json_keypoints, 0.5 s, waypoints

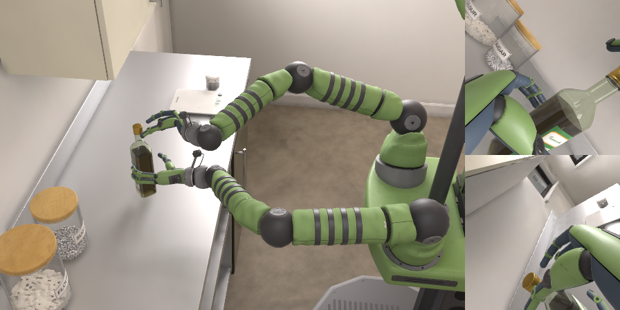R 902 -43 293, 94 2 -34, 2 -100 0, 37, tips 15 3 146, 15 77 144, 6 34 81. L 916 -46 141, 77 -63 -14, -63 -77 0, 94, tips 15 14 144, 23 -96 144, 6 -94 144. Camera 438 1355 1400, 10 -76 -64, -99 -13 0
{"right": {"points": [789.0, -46.2, 333.5, 901.0, -14.7, 292.7, 902.5, -71.9, 292.6], "thumb": [15.3, 3.4, 145.6], "index": [15.3, 77.5, 143.8], "middle": [6.3, 33.8, 80.8]}, "left": {"points": [823.6, 29.7, 157.1, 879.6, -89.5, 140.6, 951.6, -1.7, 140.7], "thumb": [15.0, 13.9, 144.4], "index": [23.0, -95.6, 143.9], "middle": [5.9, -93.8, 143.6]}}

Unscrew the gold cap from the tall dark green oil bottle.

{"right": {"points": [810.1, -45.0, 325.3, 922.2, -13.9, 284.8, 923.7, -69.8, 284.7], "thumb": [14.6, 4.0, 145.6], "index": [15.3, 77.6, 143.8], "middle": [6.4, 33.7, 80.2]}, "left": {"points": [842.4, 13.9, 153.8, 903.6, -99.3, 137.4, 965.6, -23.0, 137.4], "thumb": [15.0, 7.7, 142.8], "index": [22.9, -85.8, 143.9], "middle": [5.9, -84.1, 143.7]}}
